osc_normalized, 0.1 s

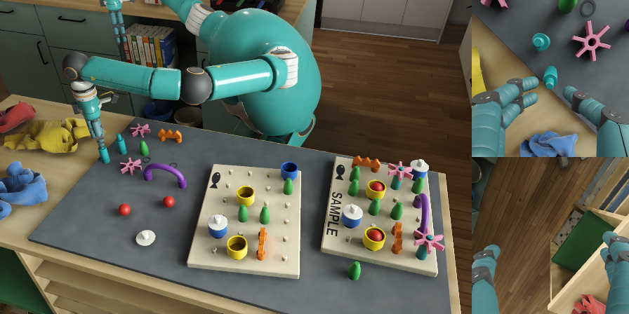R 364 -377 1057, 0 1 -100, 32 95 1, 126, tips 0 -75 146, 12 74 147, -12 74 147. L 633 69 955, -1 -4 -100, 15 99 -4, 30, tips 0 24 145, 12 -23 146, -12 -23 147. Base. Camera 820 1060 1661, -43 -63 -65, -82 57 -2

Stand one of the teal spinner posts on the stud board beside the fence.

[0.000, 0.000, 0.000, 0.000, 0.000, 0.000, -1.00, 0.000, 0.000, 0.000, 0.000, 0.000, 0.000, 0.000, 0.000, 0.000, -0.001, -0.001, -0.067, 0.000, 0.000, 0.000, 0.51, 0.000, 0.000, 0.000, 0.000, 0.000, 0.000, 0.000, 0.000, 0.000, 0.000, 0.000, 0.000]
